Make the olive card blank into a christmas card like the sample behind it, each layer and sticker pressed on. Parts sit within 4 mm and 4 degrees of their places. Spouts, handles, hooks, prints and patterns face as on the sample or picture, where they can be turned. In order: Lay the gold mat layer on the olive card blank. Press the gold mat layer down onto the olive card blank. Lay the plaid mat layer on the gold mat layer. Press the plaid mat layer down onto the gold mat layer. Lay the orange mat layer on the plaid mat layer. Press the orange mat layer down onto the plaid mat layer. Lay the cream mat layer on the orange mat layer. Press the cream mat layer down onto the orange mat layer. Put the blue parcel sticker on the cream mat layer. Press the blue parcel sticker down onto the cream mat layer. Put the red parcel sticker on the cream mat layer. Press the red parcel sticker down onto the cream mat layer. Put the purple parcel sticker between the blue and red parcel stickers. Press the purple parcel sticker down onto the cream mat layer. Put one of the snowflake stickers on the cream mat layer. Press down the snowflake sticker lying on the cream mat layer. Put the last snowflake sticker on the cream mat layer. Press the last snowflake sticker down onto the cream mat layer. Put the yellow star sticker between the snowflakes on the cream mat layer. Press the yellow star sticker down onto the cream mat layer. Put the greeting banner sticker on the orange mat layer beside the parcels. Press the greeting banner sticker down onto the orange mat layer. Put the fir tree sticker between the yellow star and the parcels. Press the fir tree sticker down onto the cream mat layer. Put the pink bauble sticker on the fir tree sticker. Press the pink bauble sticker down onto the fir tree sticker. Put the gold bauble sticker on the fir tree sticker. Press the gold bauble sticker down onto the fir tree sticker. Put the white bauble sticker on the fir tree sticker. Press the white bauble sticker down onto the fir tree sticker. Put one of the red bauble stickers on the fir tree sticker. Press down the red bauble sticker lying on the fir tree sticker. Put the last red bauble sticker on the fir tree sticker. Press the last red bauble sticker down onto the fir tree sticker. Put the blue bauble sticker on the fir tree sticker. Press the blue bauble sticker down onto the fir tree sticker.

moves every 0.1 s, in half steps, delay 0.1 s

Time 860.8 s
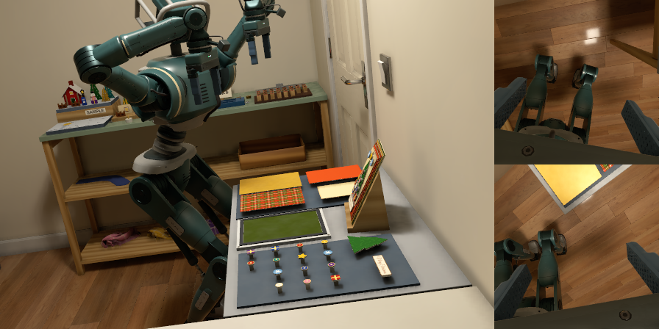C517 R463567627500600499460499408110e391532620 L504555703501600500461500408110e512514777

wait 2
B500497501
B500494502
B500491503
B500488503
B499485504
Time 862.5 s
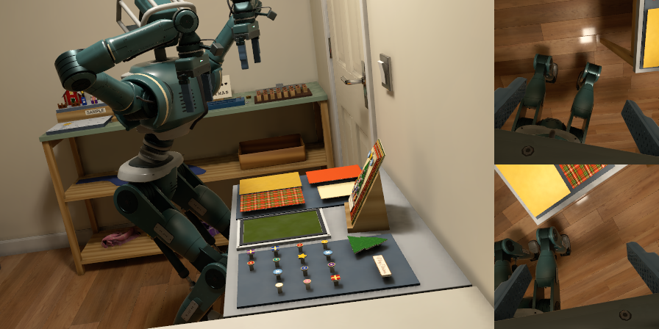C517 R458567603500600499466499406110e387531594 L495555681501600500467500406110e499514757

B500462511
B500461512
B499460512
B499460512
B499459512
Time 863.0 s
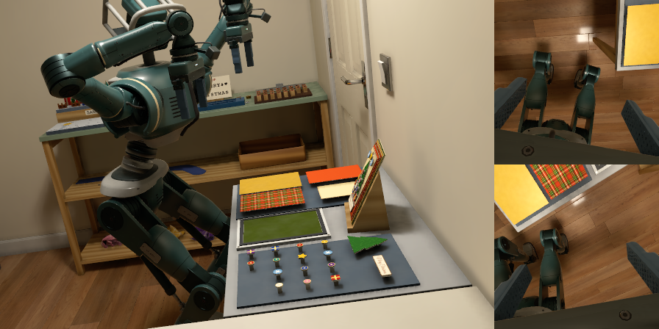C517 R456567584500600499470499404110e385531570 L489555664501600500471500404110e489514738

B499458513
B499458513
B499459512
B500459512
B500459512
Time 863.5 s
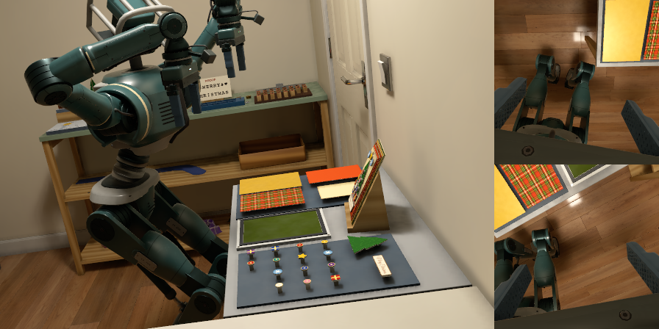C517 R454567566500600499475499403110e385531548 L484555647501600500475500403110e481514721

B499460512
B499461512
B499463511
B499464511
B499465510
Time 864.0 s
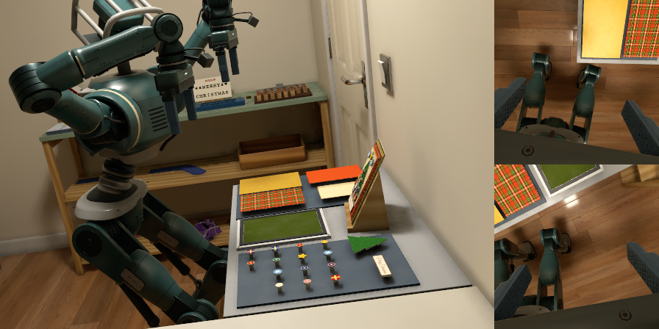C517 R454567550500600499479499402110e385531532 L480555633501600500479500402110e475514708

B500466510
B500468510
B499471509
B499473508
B499475507
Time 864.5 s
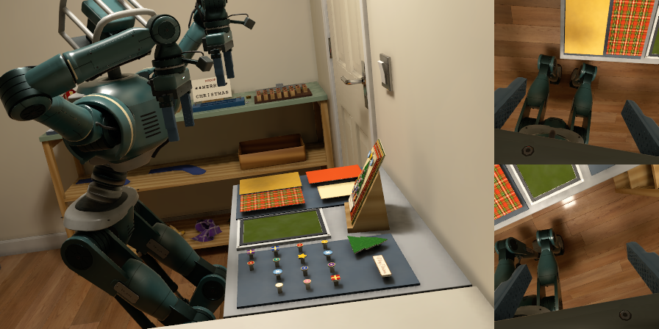C517 R454567535500600499482499402110e385532512 L477555618501600500483500401110e468514692

B500477507
B500480506
B500483505
B499486504
B499488504
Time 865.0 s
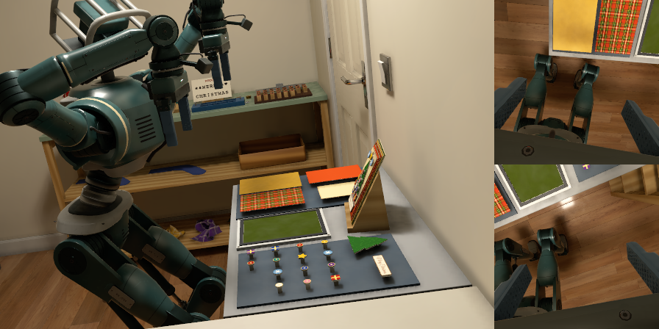C517 R454567526500600499484499401110e386532502 L476555610501600500485500401110e465514683

B500491503
B500494502
hold
B500497501
B502494502
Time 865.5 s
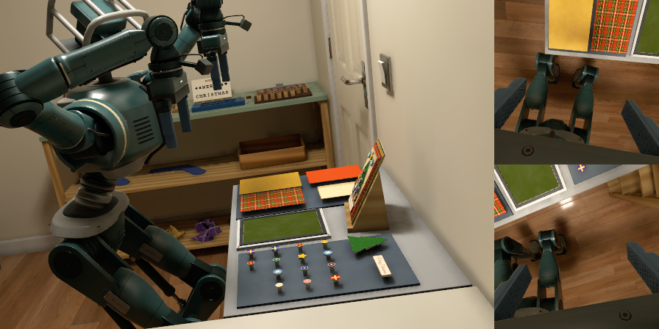C517 R454567524500600499485499401110e386532499 L475555608501600500486500401110e464514681

B504489504
B507483507
B509477509
B510473511
B511469512
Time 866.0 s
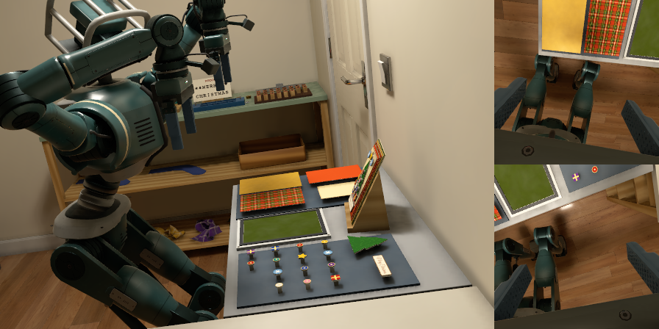C517 R459567516500600499488499401110e392531489 L478555600501600500488500401110e465514673

B513466514
B514464514
B515463515
B514463515
B514463515
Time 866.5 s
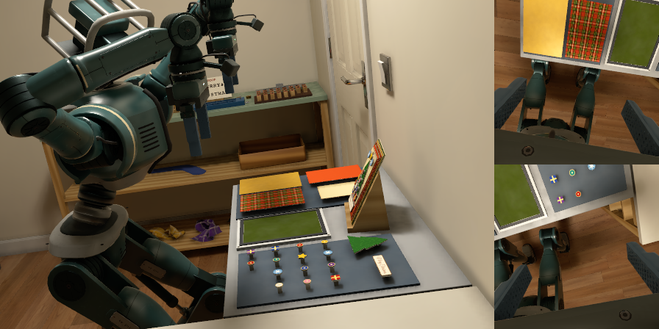C517 R469567500500600499493499400110e404531470 L484555585501600500493500400110e467514658

B513465514
B513467513
B512470512
B510474511
B508478509
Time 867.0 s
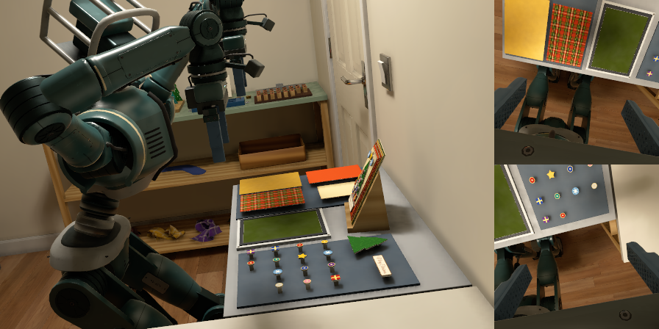C517 R479567487500600499497499400110e415531454 L490555572501600500498500400110e469514644

B506484506
B504489504
hold
hold
hold
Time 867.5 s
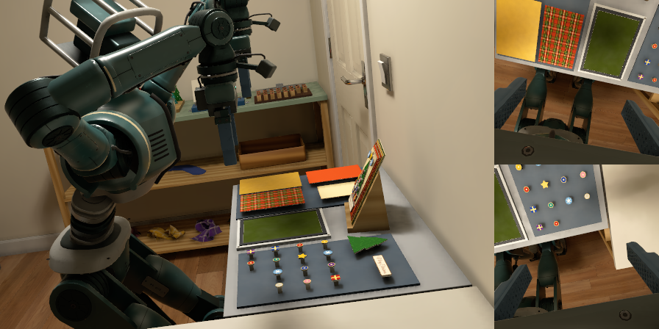C517 R482567483500600499499499400110e419532449 L491555569501600500499500400110e470514640

hold
hold
E501500
E514505
E541515
E572527
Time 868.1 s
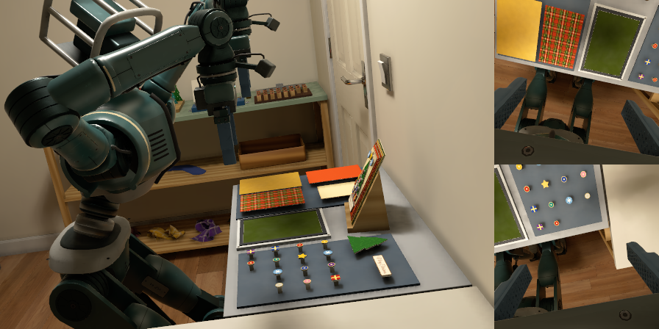C517 R482567483500600499499499400110e418532449 L491555569501600500499500400110e470514640

E592535
E591534
E567525
hold
hold
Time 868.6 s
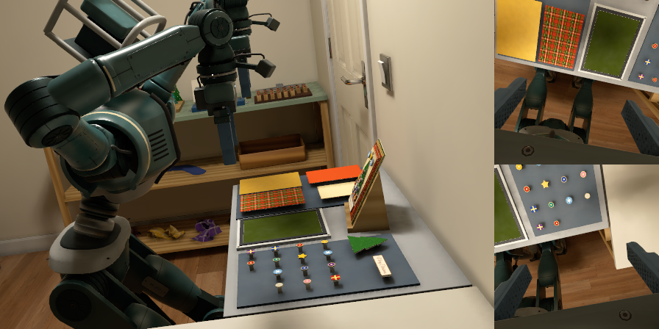C517 R482567483500600499499499400110e418532449 L491555569501600500499500400110e470514640

hold
hold
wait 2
L503504504500496500465
L504512512500490500500
L510528525502478500500
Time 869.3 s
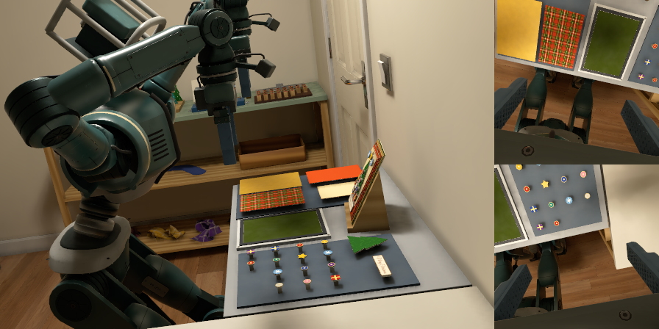C517 R482567483500600499499499400110e418532449 L492556569501600500501500400100e470514641

L515540534502464502500
L518548542502458502500
L519552546504456501500
L519552548504454501500e495506533
L519552546504454501500e495504531
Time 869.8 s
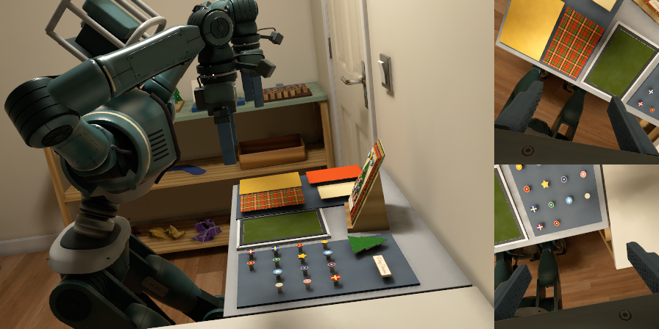C517 R482567483500600499499499400110e418532449 L496567579499600503534503406075e470516649

L519552546502454502500e496508531
L519554546502454502500
L521552547502454502500
L521552545502454502500
L519552546502454502500
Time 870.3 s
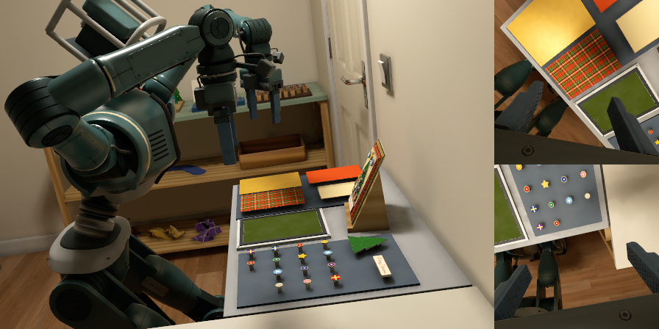C517 R482567483500600499499499400110e418532449 L501581591496600504570505428075e470520657

L519552546502454502500
L519552548503456504500e499510520
L519552546503456504500
L519550546502454502500
L519552546502454502500
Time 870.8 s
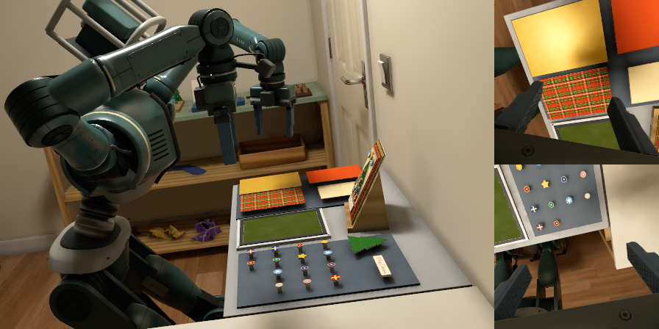C517 R482567483500600499499499400110e418531449 L506594603492600503592508463075e470523663

L521552545501456504500e509536531
L518548542501458504500e512548539
L513536532500468502500e509544533
L509522521500480500500e503528522
L505510509e501514510
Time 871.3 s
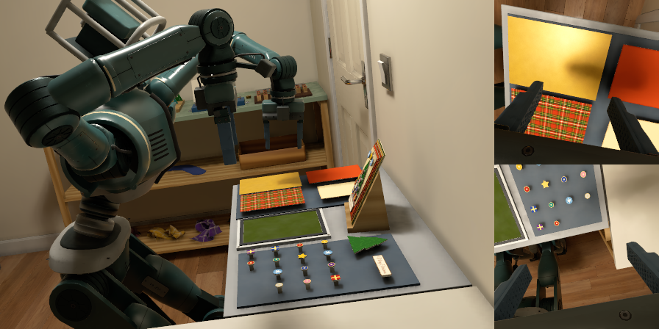C517 R482567483500600499499499400110e418532449 L511606614489599500599511497075e472533671

L502502502500498500500
hold
hold
L500500500
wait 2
R500502500
R500506498502504500500
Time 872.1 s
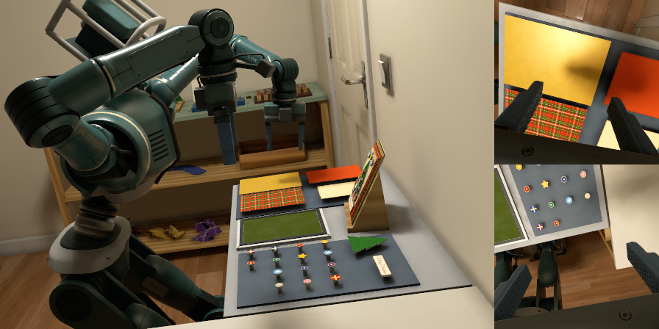C517 R482567483500600499499499400110e418532449 L511607614489599500599511499075e472533671

R499512496506508501500
R499518496510510501500
R499524496514514502500
R499530496516516502500e491534483
R502536498521520503500e491540483
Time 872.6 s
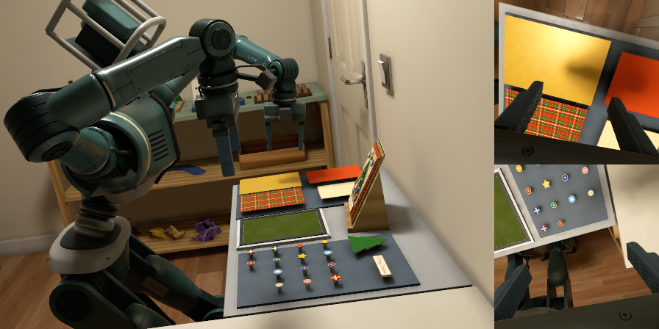C517 R482571482499600508490508401110e418536446 L511607614489599500599511499075e472533671

R500542502523522505500e493550481
R501550508525524506500e497560480
R504554516527524508500
R506558525530524512500
R507562535532524513500e510586484
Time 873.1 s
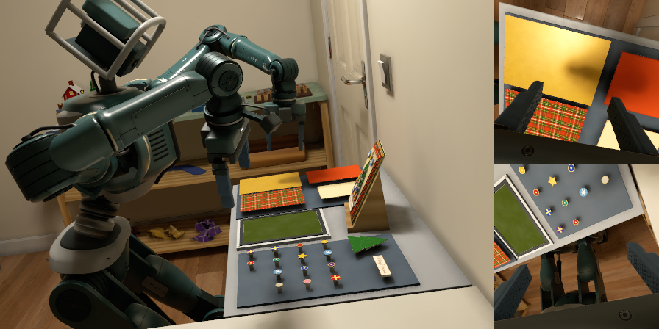C517 R483585485497594533467530411110e417554441 L511607614489599500599511499075e472533671

R507562547535524517500
R511560561535520519500e524592496 Le500500500
R514554569535516519500e533594503
R523544573531512518500e544594510
R527540573529508516500
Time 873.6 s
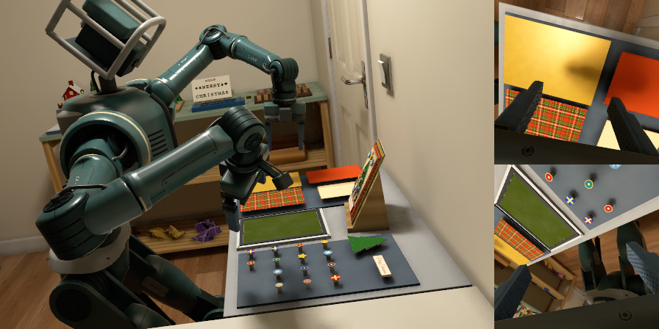C517 R486600501491579561447548430110e425579440 L511607614489599500599511499075e472533671

R536528578524502511500
R537520586520496511500e577580539
R538514595518492510500e586568548
R534508608513490508500e591556557
R528502619509486509500e597544567
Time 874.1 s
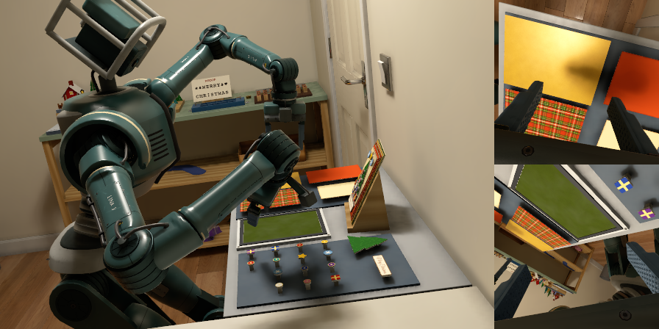C517 R496606525481566573445554436110e445598451 L511607614489599500599511499075e472533671

R521494626505482507500e602528576
R513490631499480504500e601516582
R502486633494478501500e600502590
R489482633490476499500e595488595
R481482630485476496500e587474598
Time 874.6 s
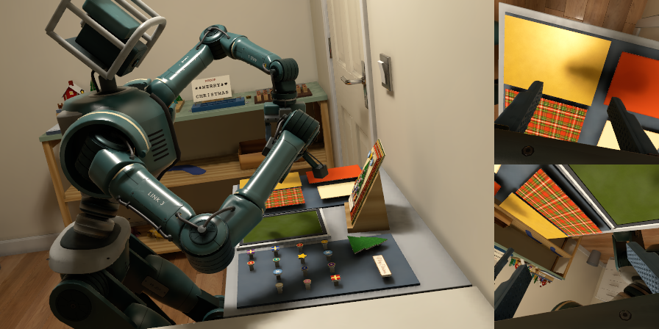C517 R498603559465567565456550425110e472601474 L511607614489599500599511499075e472533671

R472484625483478492500e580460601
R465488618480478489500e568454601
R460492609478480487500e558448603
R454496600475482483500e547442602
R452500588473484482500e537438598
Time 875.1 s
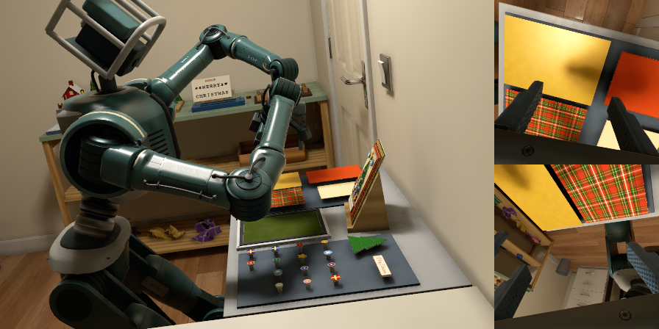C517 R489600589461582543476536410110e489589501 L511607614489599500599511499075e472533671

R453504578475486479500e526436593
R457510567474488478500e515442591
R460514558476488475500e507446586
R465514548478490475500e501448575
R467516539480492477500e496450569
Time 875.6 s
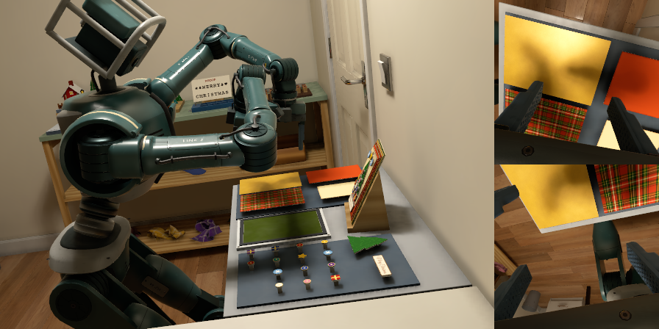C517 R478602605475595520491519402110e493576520 L511607614489599500599511499075e472533671

R472518532481494479500e491456564
R478516528483496478500e490462554
R483514521487496480500e489466546
R486514516489496483500e489472536
R490512514492498487500e490476528
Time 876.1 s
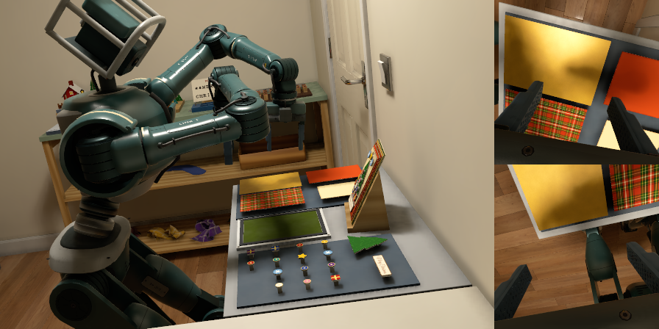C517 R472607613494600503499503400110e490564538 L511607614489599500599511499075e472533671

R493508509495498491500e491482524
R495504505495498493500e494490515
R498502502
hold
hold
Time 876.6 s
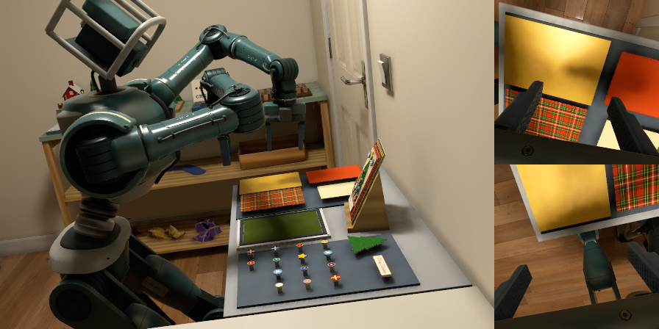C517 R471608614500600500500500400110e489561541 L511607614489599500599511499075e472533671

hold
hold
R500508500500500500460 L500508500
R500520500500500500460 L500520500
R502546500500500500460 L498546500
R504568499500500500460 L498568500
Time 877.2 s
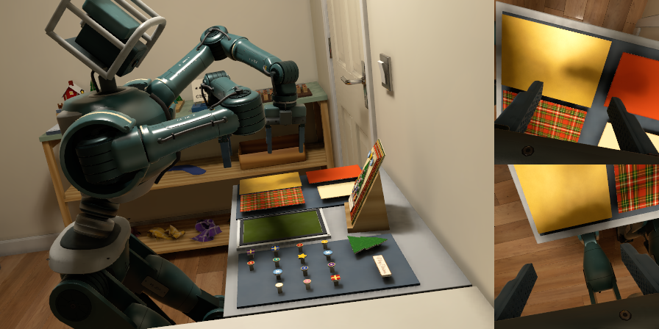C517 R471612614500600500500500400088e489563541 L511611614489599500599511499075e473535671

R504582497500500500466 L498582500e523546503
R502580500 L498580500e521550505
R502562500 L498560500e515538504
R502538500 L498536500
R506516499 L494516501
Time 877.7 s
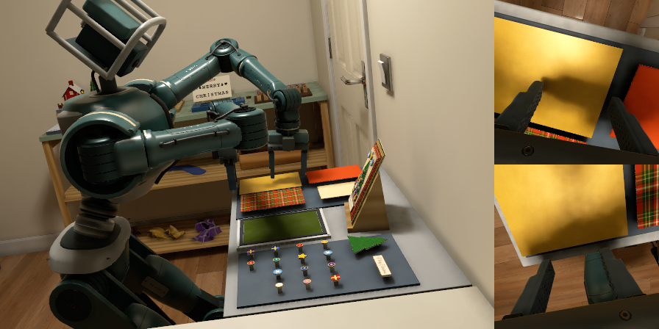C517 R472630614500600500500500400054e489572541 L511628614489599500599511499075e478545672

R510504501 L490504499
R514500500 L488500500
R514500500 L486498500
R512500500
R512498500502502498500 L488500500
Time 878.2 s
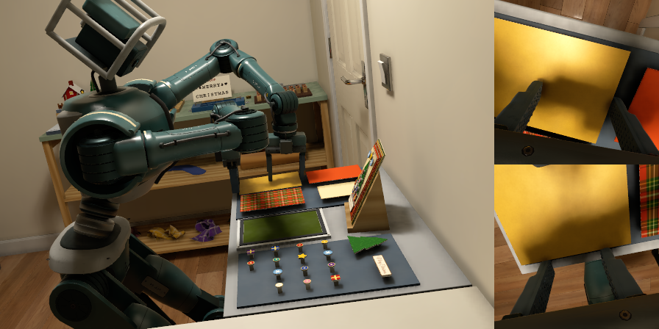C517 R474630614499600500500500400054e489572540 L509629614491600500600509500077e477545672

R512492500 L488496500
R512486498 L488490500
R513480494 L489484496
R514480488 L490484487
R513486468 L491490467
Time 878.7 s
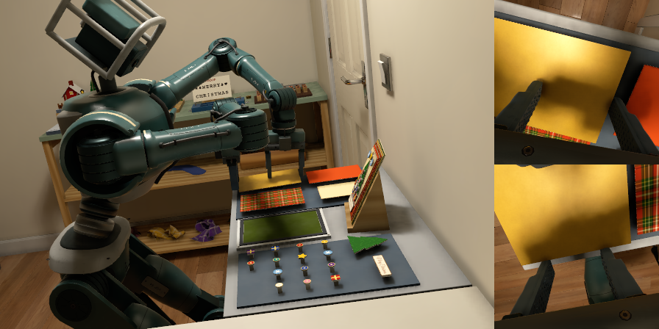C517 R474627613498600500500500400054e490571539 L510625613492600500600508500077e477543672

R514494445 L492498445
R516498419 L492502420
R516498403 L494502404e539496419
R516498392 L494502394
R516498388 L494502390
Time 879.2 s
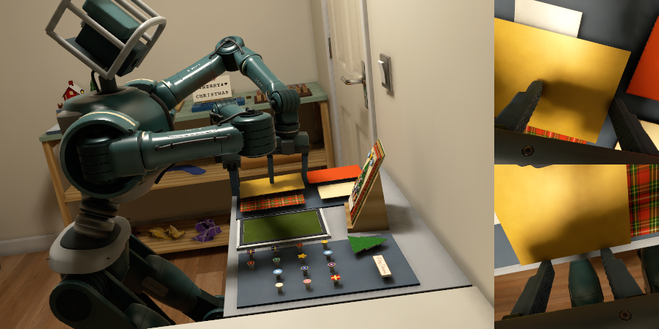C517 R475627593499600501500501400054e493570519 L511625593491600500600509500077e485542656

R516498388 L494502390
R514498389 L494502390
R514498389 L493502388
R514500391 L493502388e511516395
R514500391 L494502390
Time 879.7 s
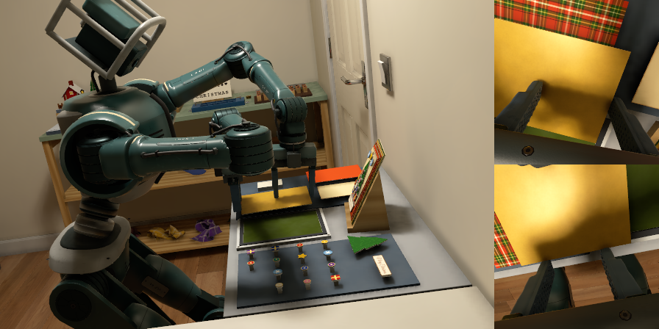C517 R476627568498600501500501400054e490570496 L512625568491600500600509500077e490545636

R515498395 L494500394
R513498411 L492500408
R512498431 L491502428
R510498456 L491502455
R511498478 L490502475
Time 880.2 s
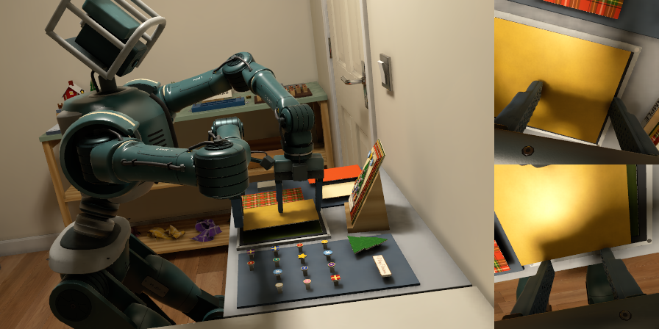C517 R477627545498600501500501400054e477570469 L513625545491600500600509500077e489551612

R511498492
hold
hold
R508500499 L490504498
R508504499 L490506498
R508512497 L487514496
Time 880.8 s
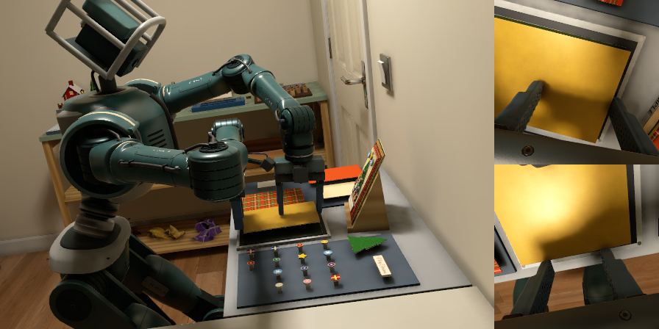C517 R477627544498600500500500400054e476570468 L513625544491600500600509500077e489552611

R508518497 L487522496
R508518497 L487524496
R510514499 L489520496
R510508499
L490506498
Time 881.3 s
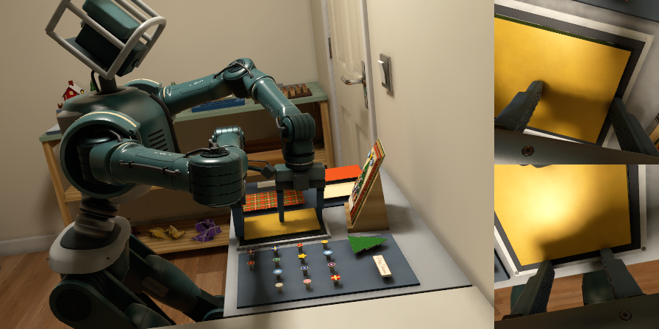C517 R477631543498600500500500400054e476573468 L512630543491600500600509500077e490554610

R504500499 L492502497
R502498500 L496502499
R496498499 L502502498
R492498499 L508500499500500502500
R492496499 L508492499
